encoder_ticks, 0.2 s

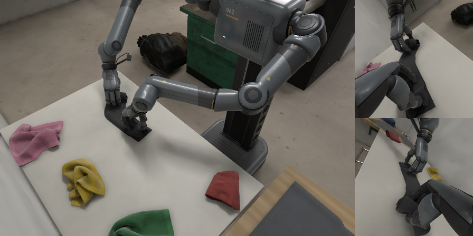R joints 54 89 -80 102 131 -27 -57, 532 -336 143, 6 8 -99, 63 77 10, 32, tips 17 23 124, 26 72 125, 6 72 125, -15 70 121. L joints 61 11 -62 70 67 -62 -19, 566 -145 147, -2 14 -99, -16 98 14, 34, tips 17 -21 124, 26 -72 125, 6 -72 125, -15 -73 121. Torso joints 637. Base. Camera 941 459 953, -48 -47 -74, -71 71 0
2663,3059,1140,3209,3543,1742,1396,32,17,23,124,26,72,125,6,72,125,-15,70,121,2743,2174,1346,2845,2815,1338,1834,34,17,-21,124,26,-72,125,6,-72,125,-15,-73,121,637,0,0,2048

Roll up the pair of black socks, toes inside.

2644,3059,1159,3201,3575,1738,1362,25,17,29,123,26,67,124,6,69,124,-15,65,121,2744,2172,1346,2840,2816,1338,1832,34,17,-22,124,26,-72,125,6,-73,125,-15,-74,121,636,0,0,2048
